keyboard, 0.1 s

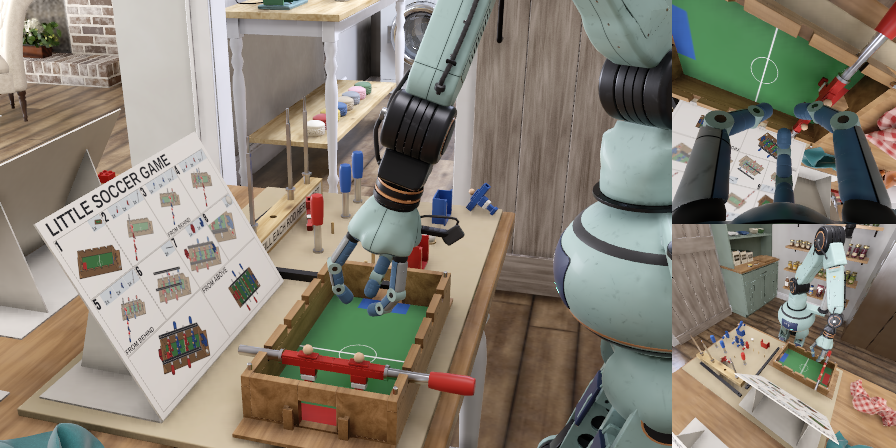R 30 511 965, -25 96 12, -41 0 -91, 29, tips 0 -24 146, 19 11 146, -19 11 146. Base. Camera 661, -1 39 92, 100 2 0

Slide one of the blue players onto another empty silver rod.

> d3 r3 w14 e2 z4
